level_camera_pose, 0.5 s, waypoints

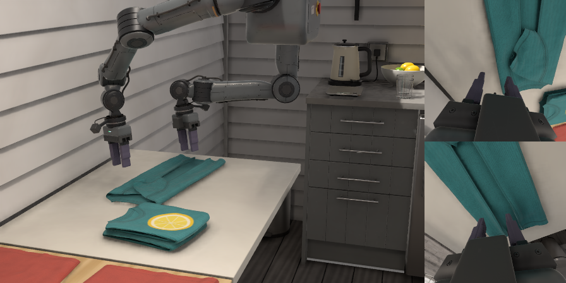R -86 563 1980, 12 99 -9, -67 15 73, 45. L -303 563 1807, 10 99 -7, 67 -12 -73, 46. Base. Camera 647, 0 26 96, 100 1 0
R478641745512599491433515573045 L424641702510599493567488427046 B500500500

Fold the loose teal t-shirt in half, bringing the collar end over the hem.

R466641714502600498485502599045 L423641706502600498515498401046
